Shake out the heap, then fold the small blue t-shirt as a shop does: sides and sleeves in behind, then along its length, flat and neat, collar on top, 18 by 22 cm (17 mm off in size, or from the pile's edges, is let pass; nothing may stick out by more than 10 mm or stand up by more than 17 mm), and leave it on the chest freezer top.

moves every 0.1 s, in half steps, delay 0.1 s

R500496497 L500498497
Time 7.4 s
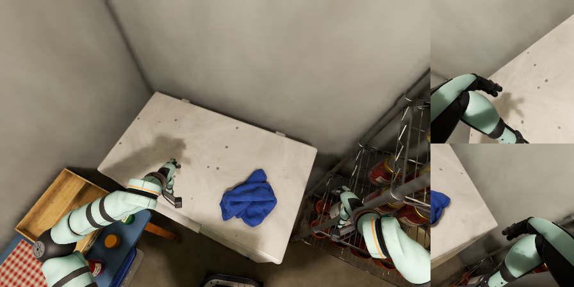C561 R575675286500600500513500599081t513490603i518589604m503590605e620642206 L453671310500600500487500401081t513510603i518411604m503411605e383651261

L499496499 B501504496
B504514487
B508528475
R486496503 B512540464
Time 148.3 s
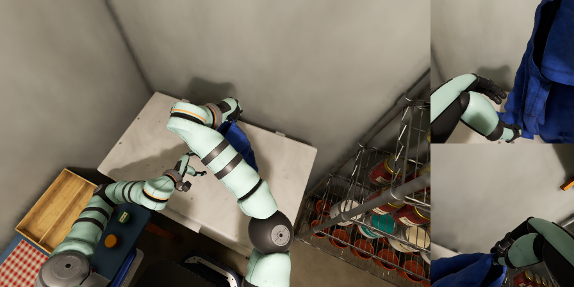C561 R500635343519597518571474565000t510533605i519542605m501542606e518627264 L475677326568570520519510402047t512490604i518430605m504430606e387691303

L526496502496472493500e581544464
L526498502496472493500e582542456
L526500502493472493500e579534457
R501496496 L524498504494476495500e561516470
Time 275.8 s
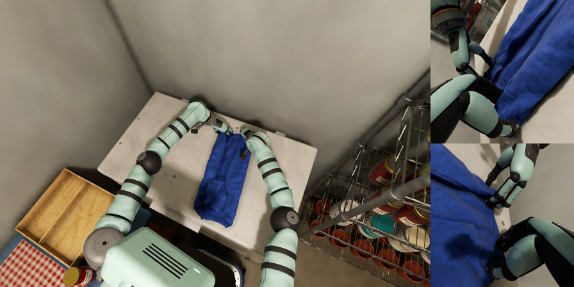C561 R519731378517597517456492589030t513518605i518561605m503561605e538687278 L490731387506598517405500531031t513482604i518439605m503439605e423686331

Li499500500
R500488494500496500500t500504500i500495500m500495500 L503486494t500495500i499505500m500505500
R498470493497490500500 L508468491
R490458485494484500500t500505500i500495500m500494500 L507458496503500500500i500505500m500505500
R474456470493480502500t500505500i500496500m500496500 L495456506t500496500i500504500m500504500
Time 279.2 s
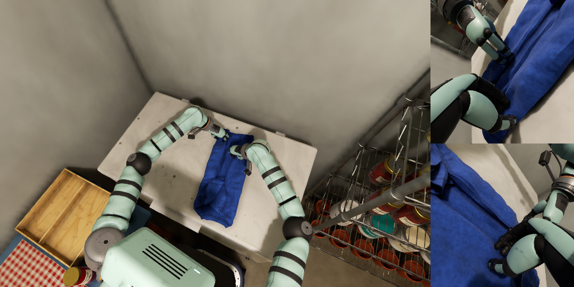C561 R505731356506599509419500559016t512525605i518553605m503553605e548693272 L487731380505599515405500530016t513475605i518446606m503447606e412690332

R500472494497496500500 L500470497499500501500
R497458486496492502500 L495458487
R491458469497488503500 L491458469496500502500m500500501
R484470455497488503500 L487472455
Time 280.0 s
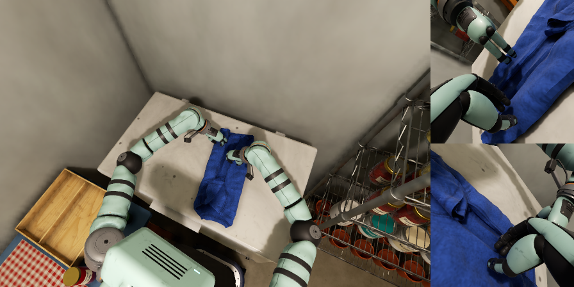C561 R502725346504600506412501548016t513525605i518554605m503553605e554691269 L484725370503599511405500530016t513475605i518446606m503447606e403688333

R500530497 L500530497
R500518497 L500518497
hold
hold
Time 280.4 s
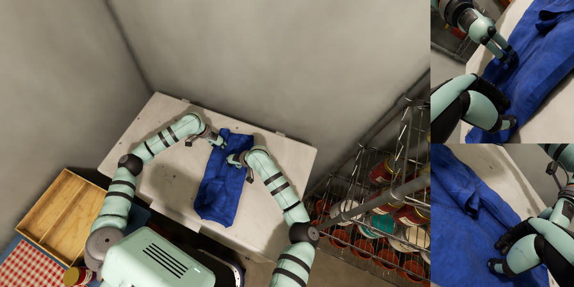C561 R502731345503600505412500547016t513525605i518554605m503553605e553695268 L484731369503599510405500530016t513475605i518446606m504447606e402692332

hold
Rt499500500m500501500
hold
Ri500499500
hold
Rm501501500 Li499500499m500499499
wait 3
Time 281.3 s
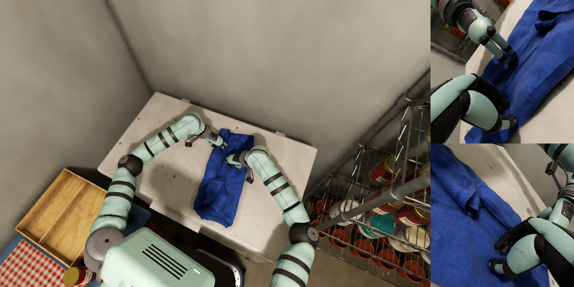C561 R502731345503600505412500547016t512525605i518553605m504554605e553695268 L484731369503599510405500530016t513475605i517446605m504446604e403692332

Lm500500501
Rm499500500 L501498501i500500501
Rt500500499i500501500 Li501500501
hold
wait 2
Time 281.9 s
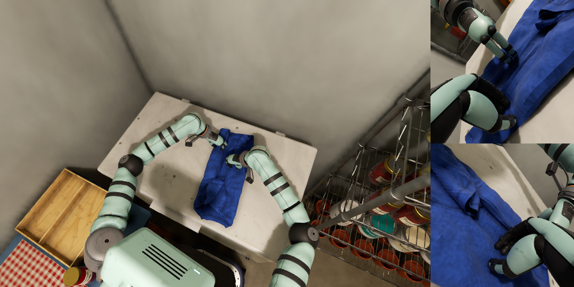C561 R502731345503600505412500547016t512525604i518554605m503554605e553695268 L484731370503599510405500530016t513475605i518447605m503446605e403692332

R500480497497498500500t500500501 L500480497
R498462493497494500500m500500501 L498462493497500500500
R494458478497492500500 L494458478496500502500
R488462464496492502500 L490462461496500502500
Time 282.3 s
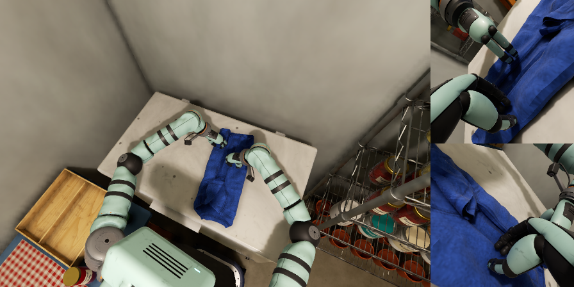C561 R501727344502600503410501544017t512525605i518554605m503554606e553693269 L484727369503600509405500530016t513475605i518446606m503446605e403690332

R483480454496492502500m500500499 L489480451496500502500
R483502454497490503500 L489502451496500502500e477500498
R489522468497492503500 L493522469
R497532486 L497532486497500500500
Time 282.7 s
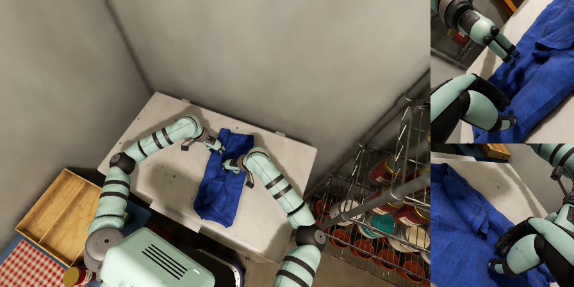C561 R498725335501600501408500538016t512525605i518554605m503554605e557692266 L482725359502600506405500530016t513475605i518446606m503446605e396688332

R500532497497498500500 L500532494
R500524497 L500524497
R498512496 L499512499
hold
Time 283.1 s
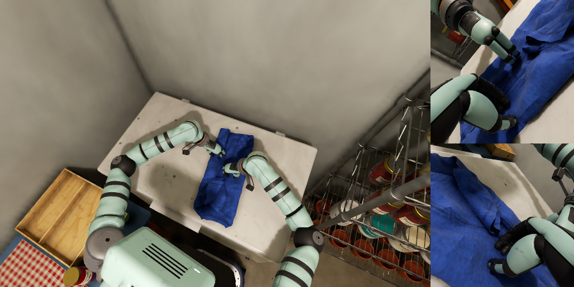C561 R498731334501600500407501537016t512525605i518554605m503554605e556696265 L482731359502600505405500530016t513475605i518447605m503446605e396692331

Ri500499500m500500501
hold
Rt501500500
R500496497 L500496497t500499500i499500500
R500476497 L500476497499500501500t500499499
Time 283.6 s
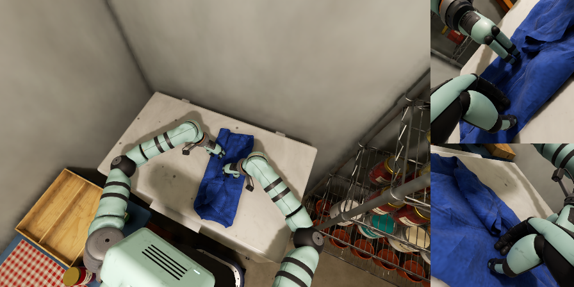C561 R498731334501600500407501537016t512525605i518553605m503553605e556697265 L482731358502600505405500530016t513475605i518447605m503446605e396692331

R497456494m501500500 L498456493
R482450481501498501500 L494448478497500500500
R469456468500496500500 L489456462496502502500t500501500i501500500
R461476460500496500500 L486476454496502502500
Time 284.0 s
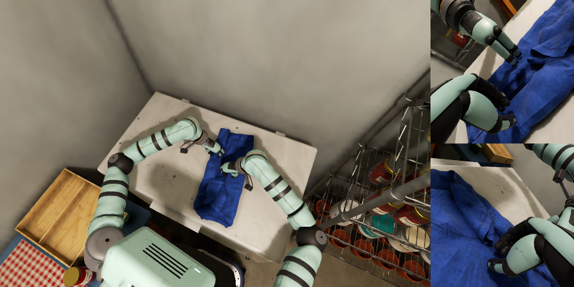C561 R496723331500600500407500536016t513525605i518553605m504554605e557693266 L481723355501600503405500530015t513474604i517447605m503446605e394688332

R459502462m499500500 L486500454496500502500
R472526474 L491526469496500502500
R490538488499498501500 L497542486
R498536496 L501540496
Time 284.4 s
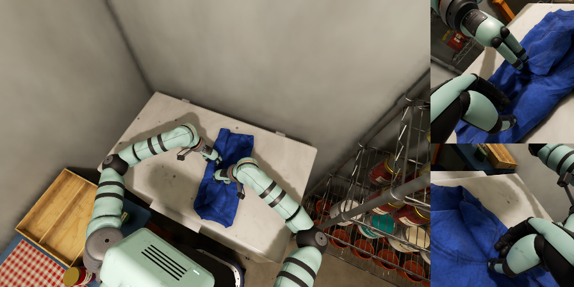C561 R489726325501600500406500534016t513525605i518553605m503553605e558694265 L478726348500600501405500531016t513475604i518447605m503446605e390688331

R500528497 L501530499
R500514497i500501500 L500514497
hold
hold
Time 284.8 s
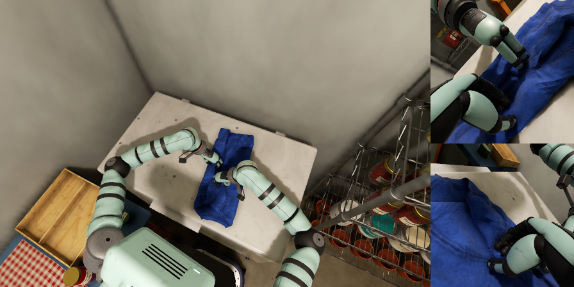C561 R489731325500600500406500534015t513525605i518553605m503553605e557698264 L479731348500600500405500531015t513475604i518447605m503447605e390692330

hold
Rm501501500 Li499500500
Ri500501501
Lt500500501
Li500499500
Ri500502501
hold
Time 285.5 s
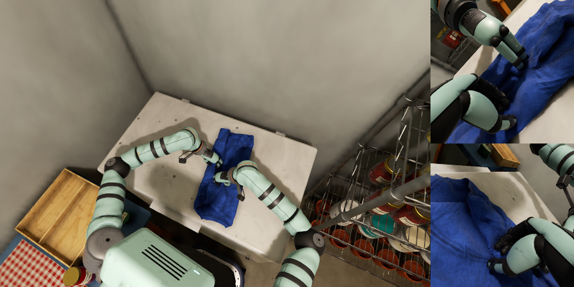C561 R489731325500600500406500534016t513525605i518553605m504554605e557698264 L479731348500600500405500531015t513475605i517447605m504447605e390692330

hold
R500480497 L500476497t499501500
R498460493i501503500m499500501 L497454494
R491452480501498499500i501501500 L488450483t500501500
R483458468500496500500i500500499 L481456468
